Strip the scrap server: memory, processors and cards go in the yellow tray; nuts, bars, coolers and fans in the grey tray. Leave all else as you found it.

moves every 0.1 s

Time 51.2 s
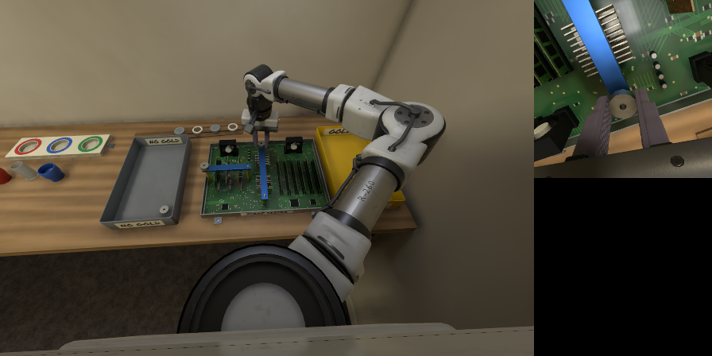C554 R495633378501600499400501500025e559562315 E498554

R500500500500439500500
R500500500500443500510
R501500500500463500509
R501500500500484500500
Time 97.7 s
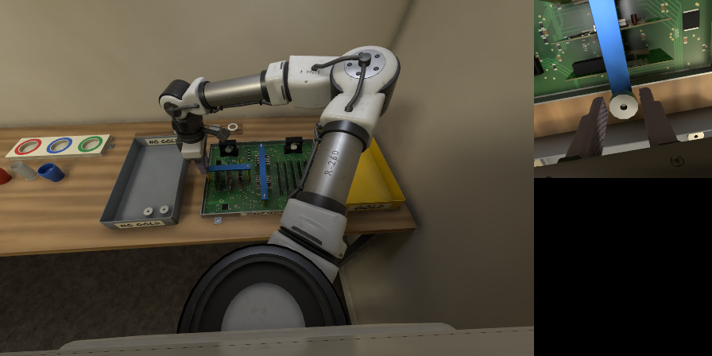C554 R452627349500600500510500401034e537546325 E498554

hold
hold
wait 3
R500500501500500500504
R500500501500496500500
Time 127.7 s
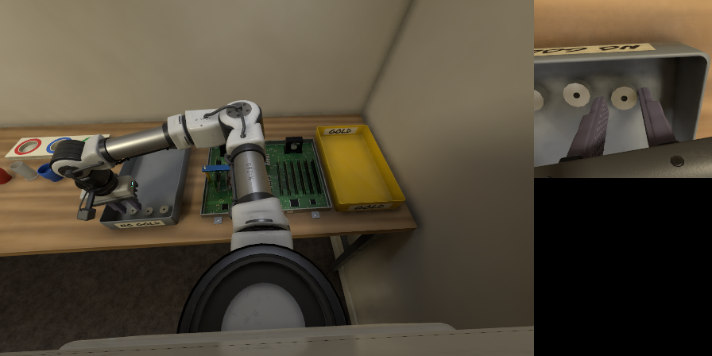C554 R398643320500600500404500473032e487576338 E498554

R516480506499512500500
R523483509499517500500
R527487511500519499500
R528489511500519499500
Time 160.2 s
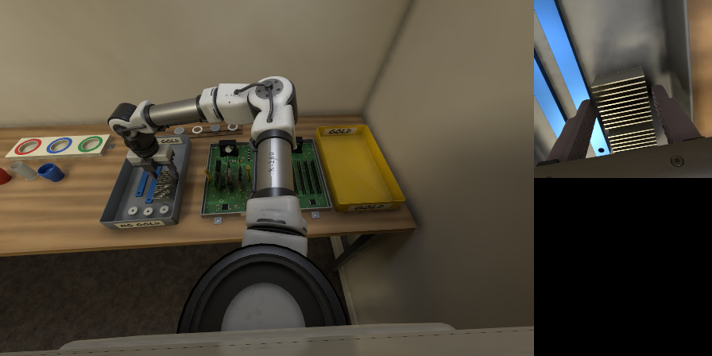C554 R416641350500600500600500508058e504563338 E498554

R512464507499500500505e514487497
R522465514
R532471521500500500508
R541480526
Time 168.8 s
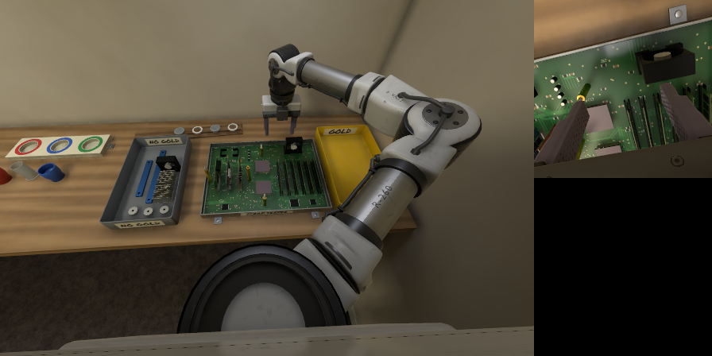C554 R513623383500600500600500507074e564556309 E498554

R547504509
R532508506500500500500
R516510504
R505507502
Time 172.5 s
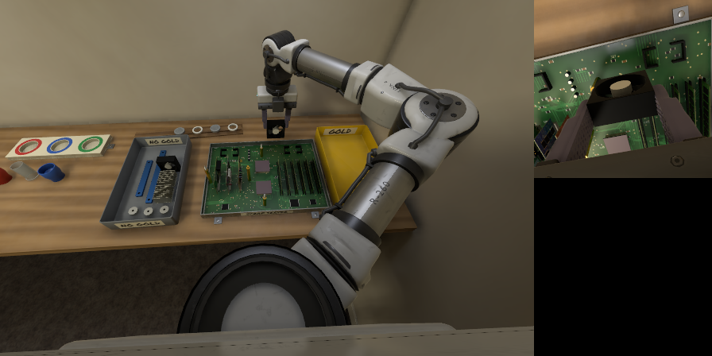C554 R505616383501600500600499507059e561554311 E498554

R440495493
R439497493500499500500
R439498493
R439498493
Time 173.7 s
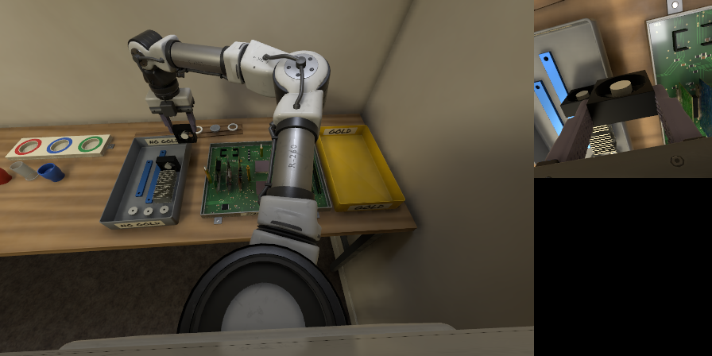C554 R432614374501600500600499508059e515551334 E498554

R445518494500499501500
R455531495
R468542497
R483545499
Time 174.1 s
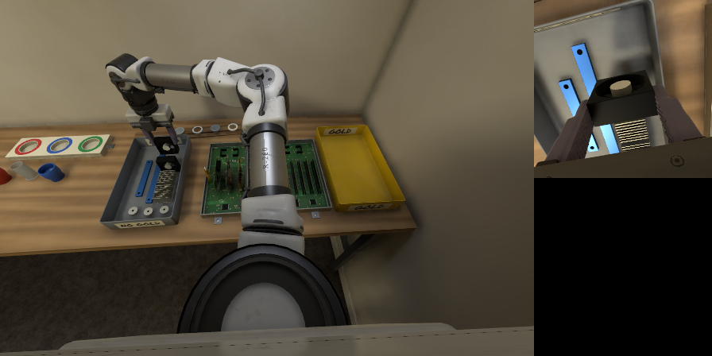C554 R415628372501600499600500509059e499558337 E498554

R494540500
R500528501
R500516500500500500510
R500507500500500500509
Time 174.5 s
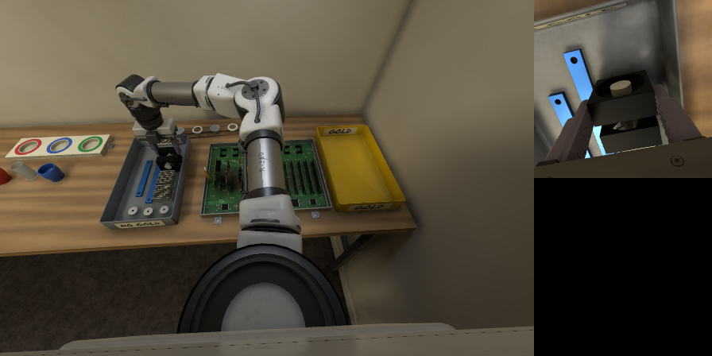C554 R414638372500600499600500509059e497564338 E498554

hold
hold
hold
hold
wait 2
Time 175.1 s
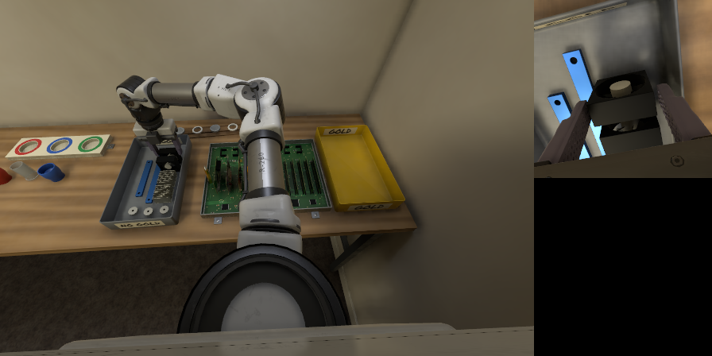C554 R414638372500600500600500509068e497564338 E498554

R500491500
R502481499
R510470496
R521467492
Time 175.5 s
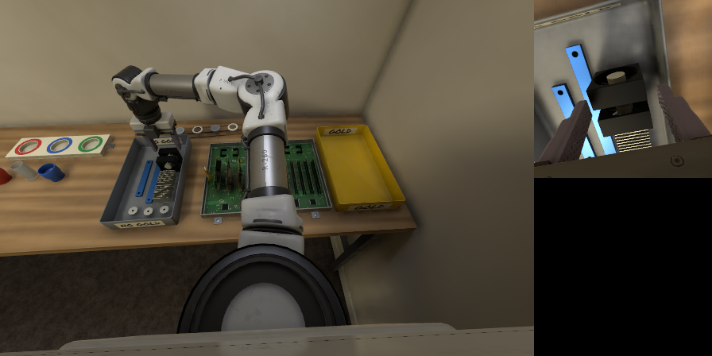C554 R417630371500600500600500509068e499561338 E498554

R534471487e538483495
R546481483
R553490481500501499500
R554495480500501499497
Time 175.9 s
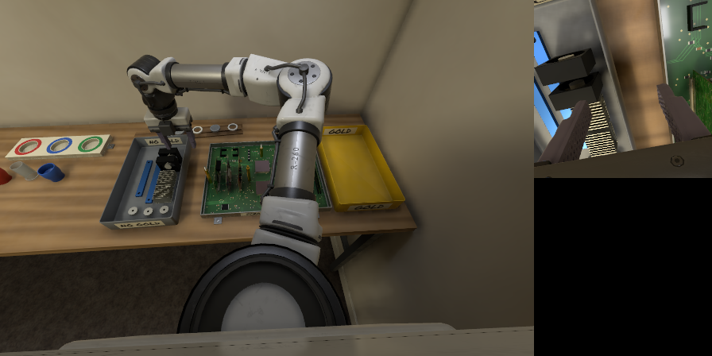C554 R435622365500600500600500508068e517554335 E498554

R554498479
R555498479
R555498480
R555498480
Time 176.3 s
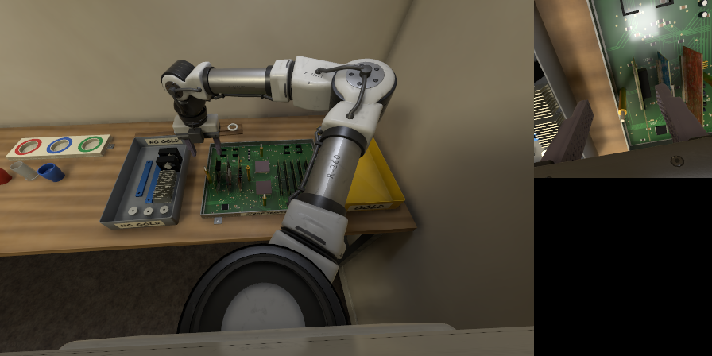C554 R456621357500600500600500508065e538550326 E498554

R555499479
R555499479
R555501480
R554504480499501499500
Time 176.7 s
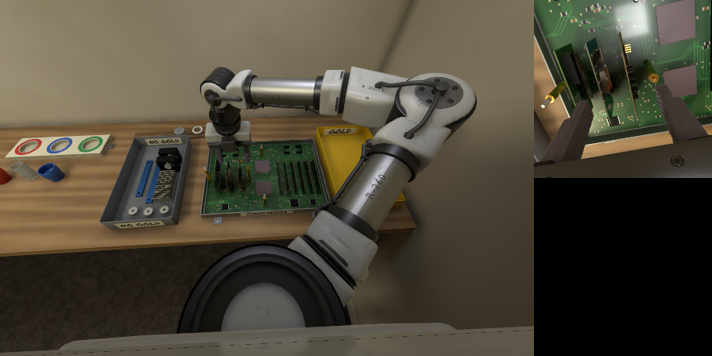C554 R478621349500600500600500508065e558549312 E498554

R552513481e540508461
R547522482
R536532487
R523536491500500500500
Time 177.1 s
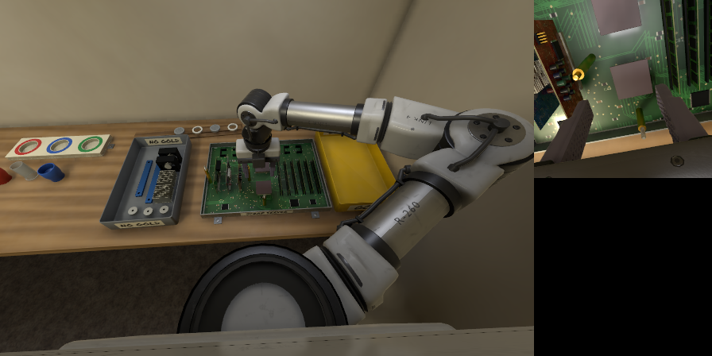C554 R495630342500600500600500507065e571553298 E498554

R511531496
R505521499
R501510500
hold
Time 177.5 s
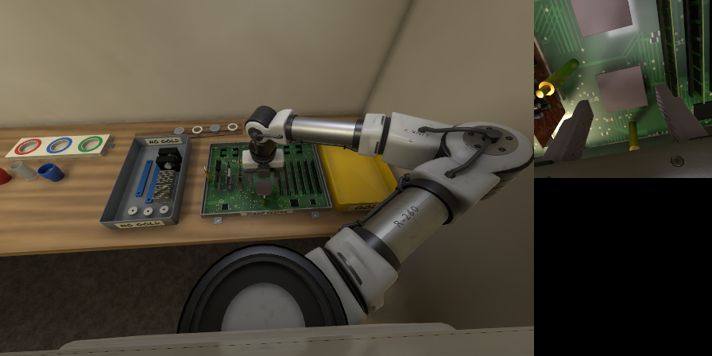C554 R497638341500600500600500507065e573557297 E498554

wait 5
R500500501
hold
hold
hold
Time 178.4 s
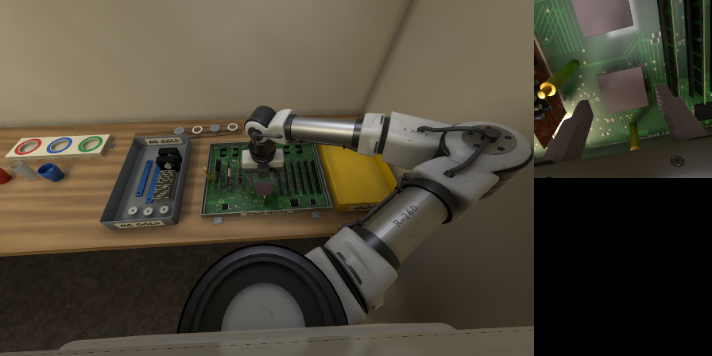C554 R497638342500600500600500507065e573557297 E498554

R501508500
R501517500
R500519500
R500514500
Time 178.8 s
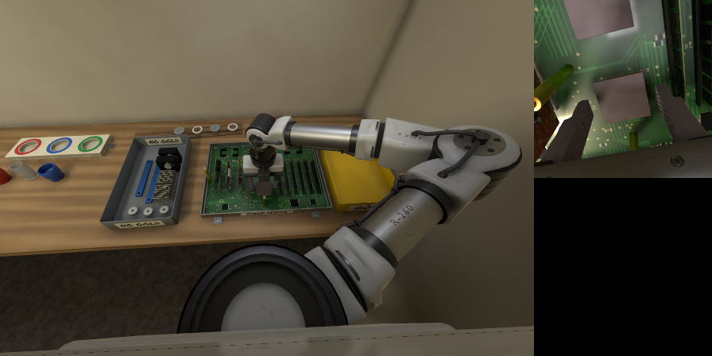C554 R497643341500600500600500507065e573560298 E498554

R500507500
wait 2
R500500500500500500460
R500500500500500500460
R500500500500500500460
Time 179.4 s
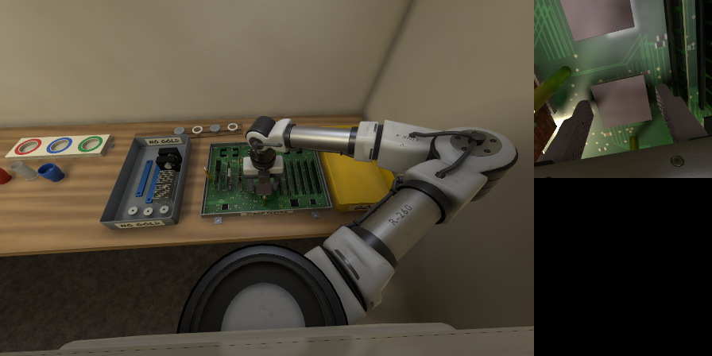C554 R497645341500600500600500507064e573561299 E498554

R500499500500500500460
R500499500500500500460
R500499500500500500490
R500499500500500500490
R500499500500500500490
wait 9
R500492500
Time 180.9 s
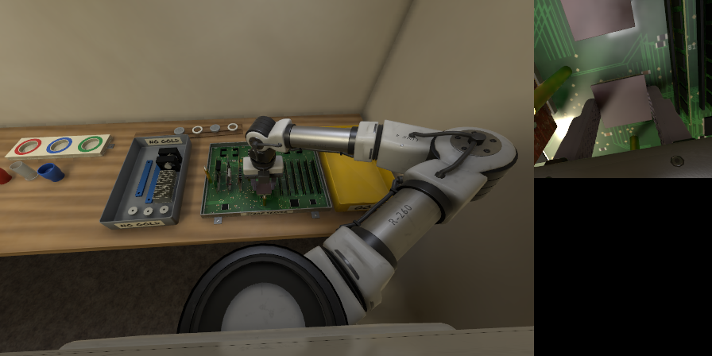C554 R497645341500600500600500507048e573561299 E498554

R501485500
R503478499
R508476498
R521477497
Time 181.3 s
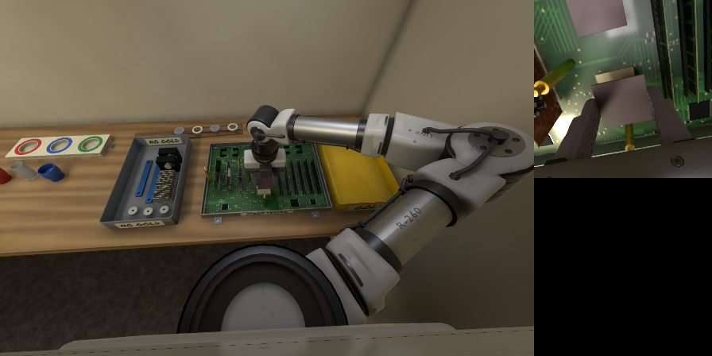C554 R499636341500600500600500507048e574557296 E498554

R536480495
R548485493
R553489492
R555492492
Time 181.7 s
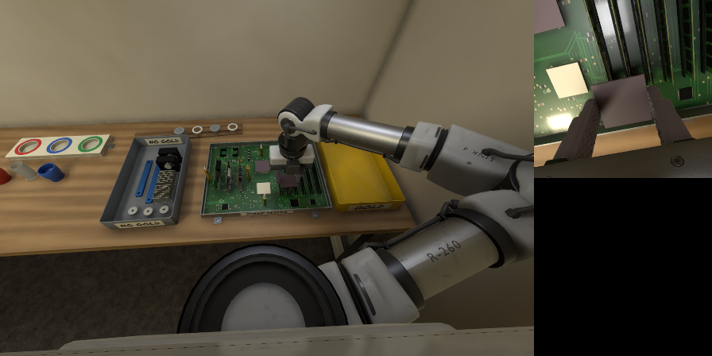C554 R518630339499600500600501507048e582553279 E498554

R555493493
R555493493
R555493493
R556495492
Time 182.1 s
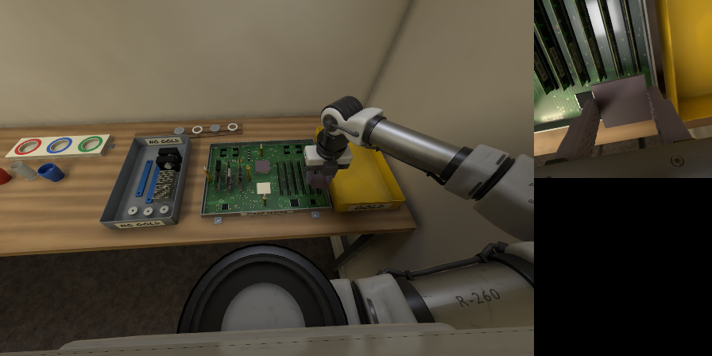C554 R541627336499600500600501507048e586553261 E498554

R556498492
R554505493
R550512494
R541523495
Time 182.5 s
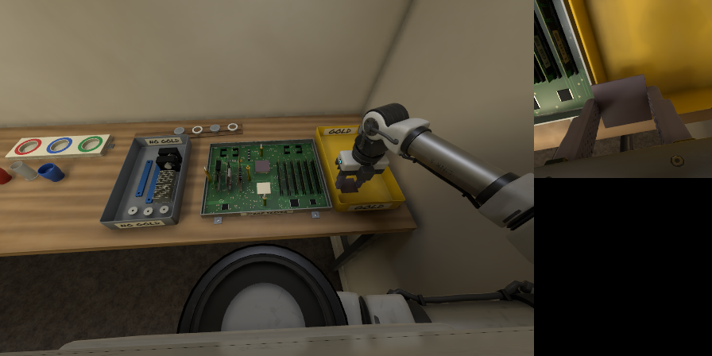C554 R562630333499600500600501507048e588555248 E498554

R531532496500501499500e504520490
R518536497e504522496
R508535499
R502526500
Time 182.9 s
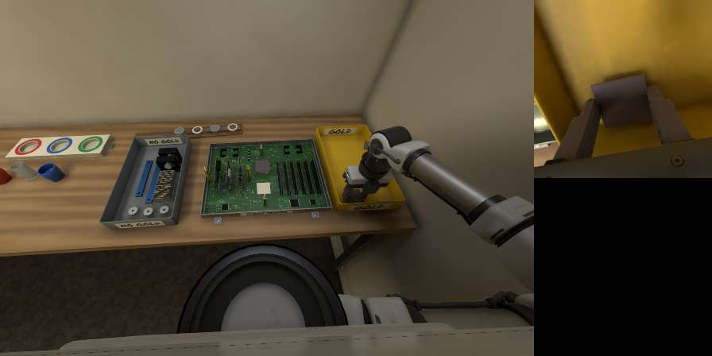C554 R568644332500600499600500506048e589564246 E498554

R499516500500500500510
R499506500
R499502500
hold
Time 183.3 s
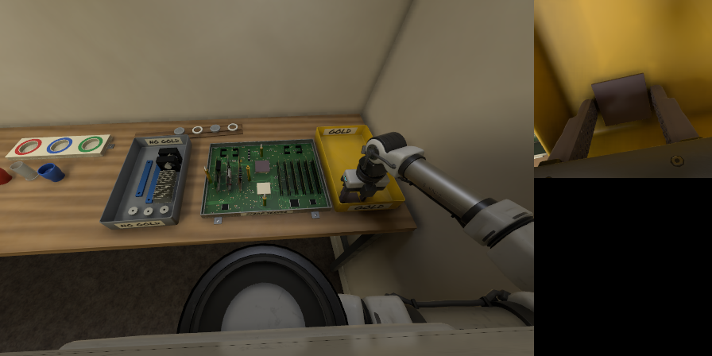C554 R568647332500600499600500506058e589566247 E498554

R500500500
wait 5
R500501500
hold
hold
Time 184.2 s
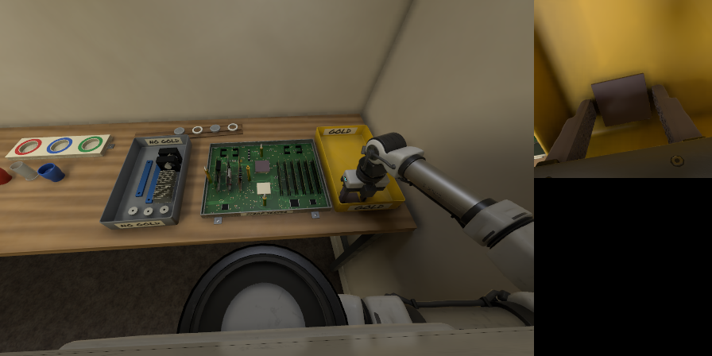C554 R568647332500600499600500506058e589566247 E498554

hold
R500490500
R499479500
R497466501
R492459504
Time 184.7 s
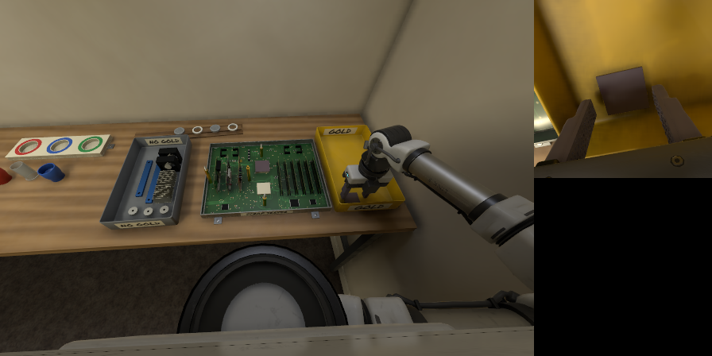C554 R568640332500600500600500506058e589562246 E498554

R481460509
R468468514
R457481519
R450491522500499500503
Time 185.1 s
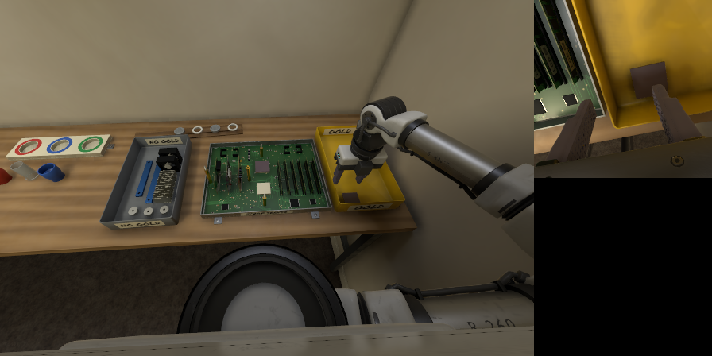C554 R557627337500600500600500506058e587555253 E498554

R447500524
R447505524
R447508523
R447508523e487506549
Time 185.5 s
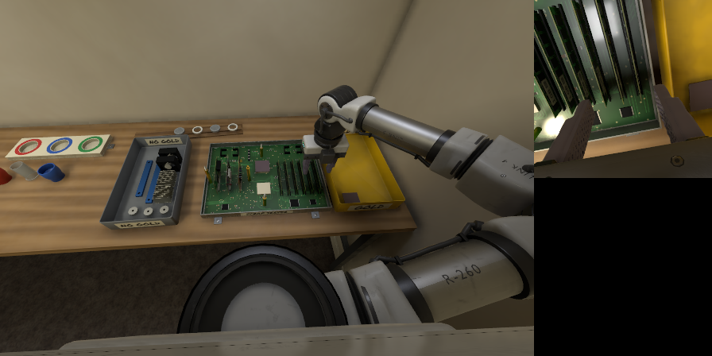C554 R535628347500600500600500507061e584554272 E498554

R447508523
R448508524
R448508524
R448508523
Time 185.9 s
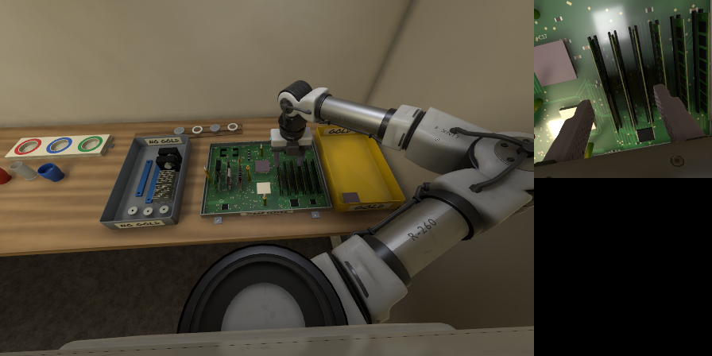C554 R514631356500600499600500507061e576555292 E498554

R451510522
R458512519
R472513513
R486512506
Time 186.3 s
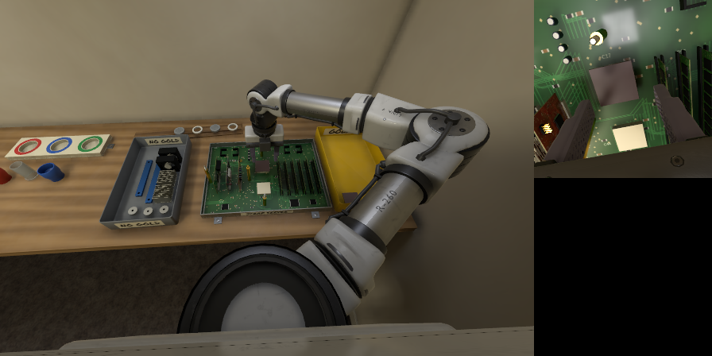C554 R497636363501600499600499507061e566558307 E498554

R496508502
hold
hold
R500500500
hold
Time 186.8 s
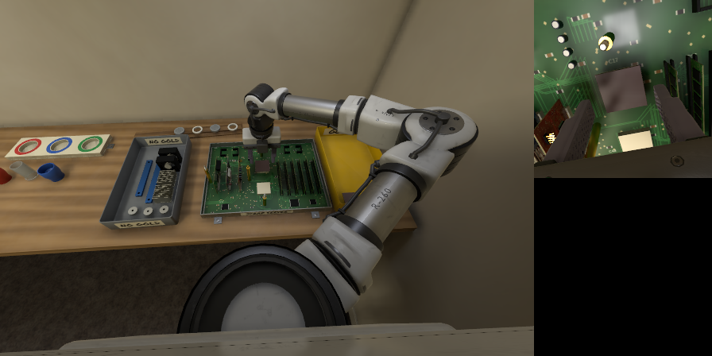C554 R496638364500600500600500507061e565559309 E498554

R500505500
R500513500
R500518500
R500516500
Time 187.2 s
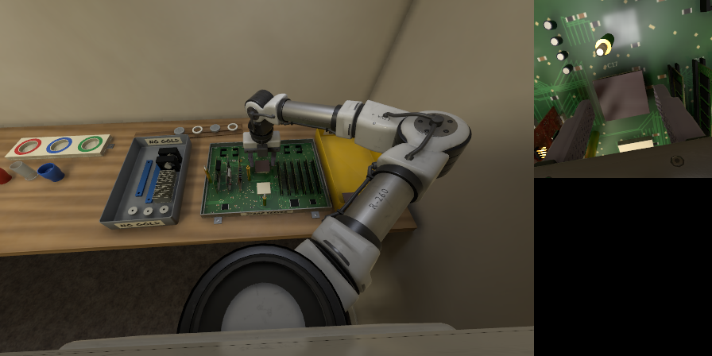C554 R496643364500600500600500507061e565562309 E498554

R500510500
R500505500
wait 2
R500500500500500500460
R500500500500500500460
R500500500500500500460
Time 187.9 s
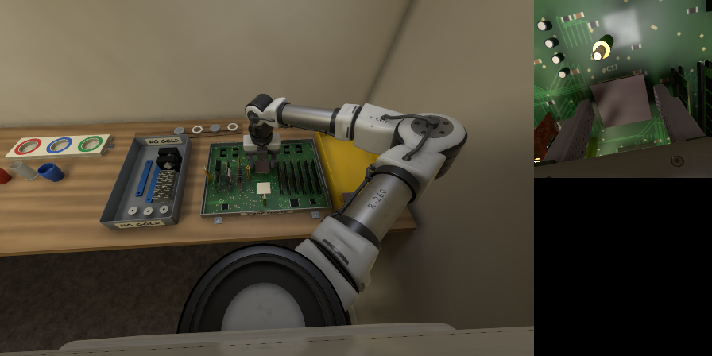C554 R496645364500600500600500507061e565563310 E498554

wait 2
R500500500500500500460
R501500500500500500490
R501500500500500500490
R501500500500500500490
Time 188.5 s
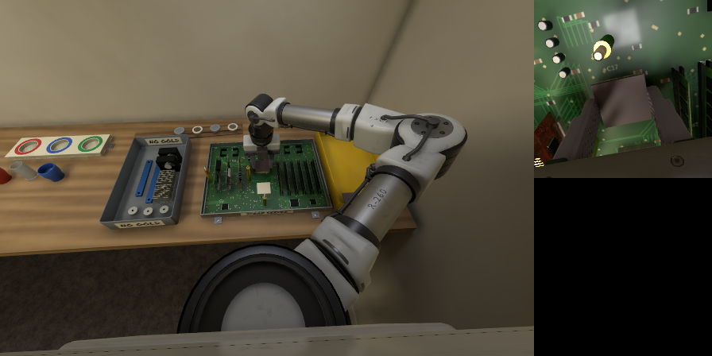C554 R496645364500600500600500507048e565563310 E498554

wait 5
R501493500
R501485500
R504476498
R510475496
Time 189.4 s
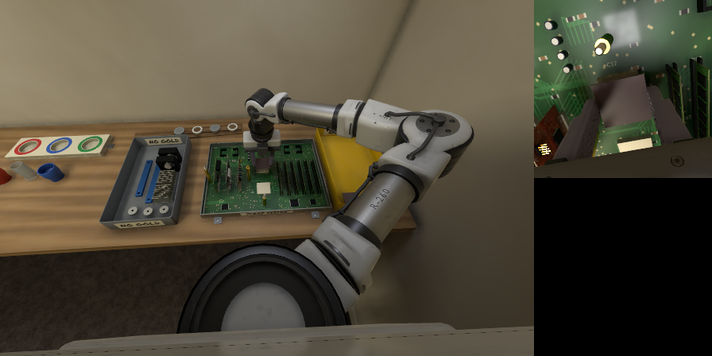C554 R497640364500600500600500507048e565560308 E498554

R525478491
R540484486e525494466
R552490483
R556495481
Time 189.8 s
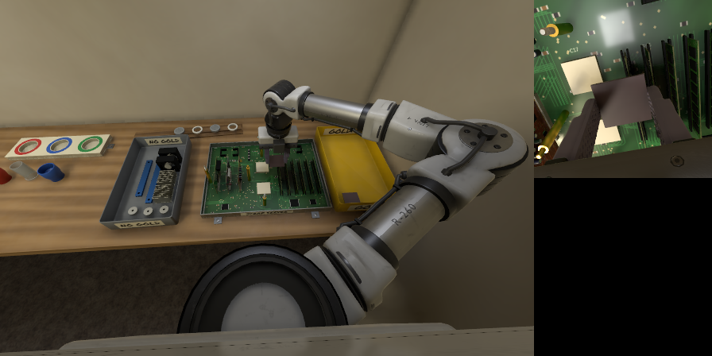C554 R511633359500600500600500507048e574557296 E498554

R557497481
R556498481
R556498481
R557498480
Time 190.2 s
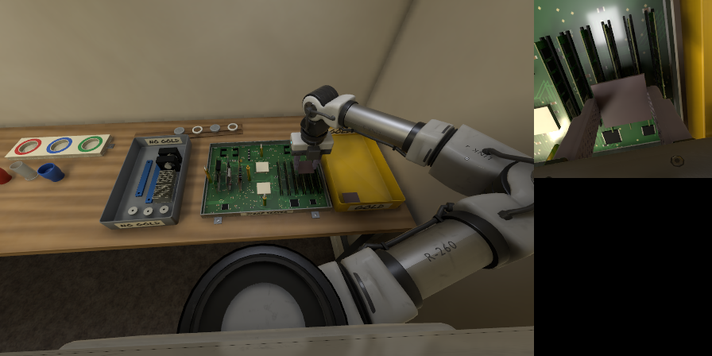C554 R533632351500600500600500507048e583556277 E498554

R557497480
R557497481
R557497481
R557498481
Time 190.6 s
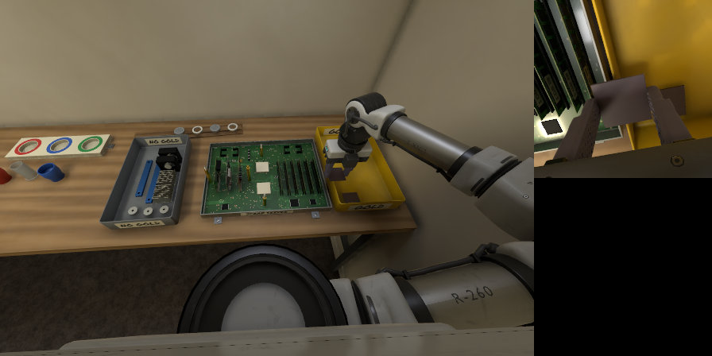C554 R556631343500600500600500507048e587556260 E498554

R556501481
R556506482
R552516483
R546526485
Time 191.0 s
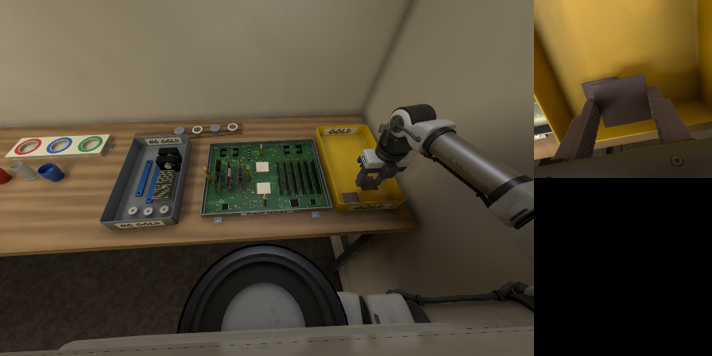C554 R579633336500600500600501507048e588559247 E498554

R531532489
R517533494
R506525498500501499500
R501516500500501500510
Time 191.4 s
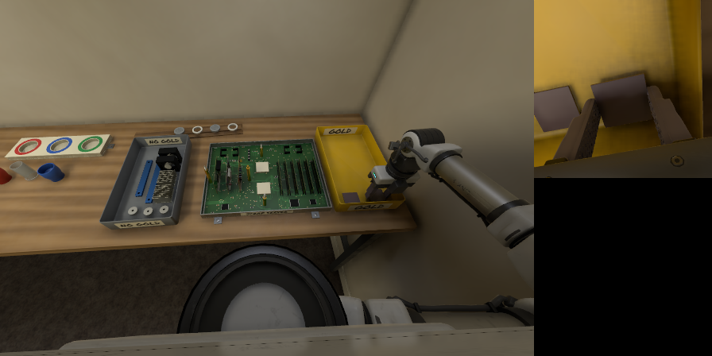C554 R587645333500600499600500507048e589565245 E498554

R500507500
hold
hold
hold
hold
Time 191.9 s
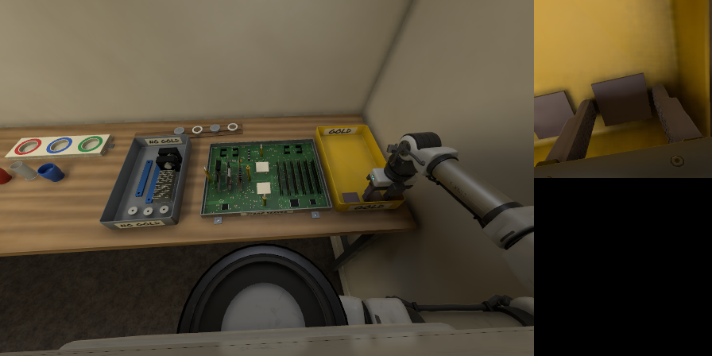C554 R587647333500600499600500506058e589566245 E498554

R500490500
R498480500500500500497
R489469502
R477466503
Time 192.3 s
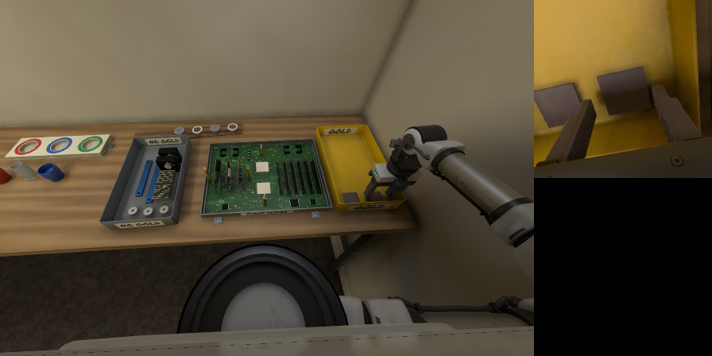C554 R586640333500600500600500506056e589562245 E498554

R462469506500499500495
R451477508500500500490e498487512
R444486509e499493517
R442492510500500500495e498493524
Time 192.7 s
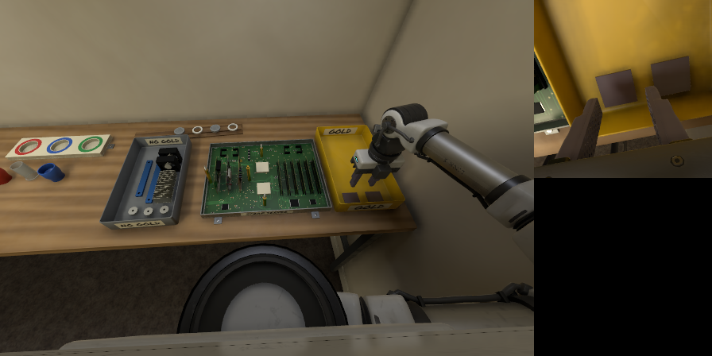C554 R568630336500600500600500506045e588557249 E498554

R442494509e497492527
R441494509500500500495
R441494509
R441494509500500501495
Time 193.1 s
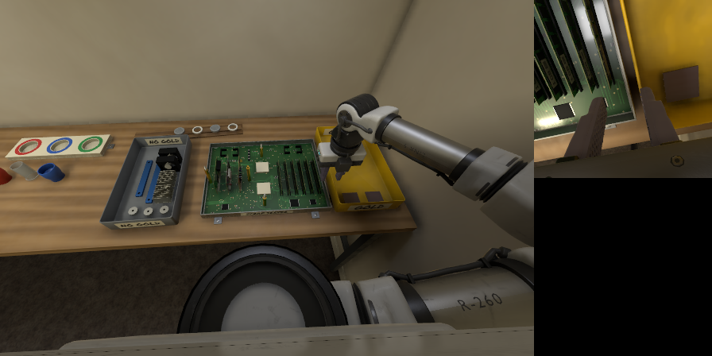C554 R544628340501600500600499506035e586553261 E498554

R442494509
R442493509500499501495
R442493509
R442494510500500500495
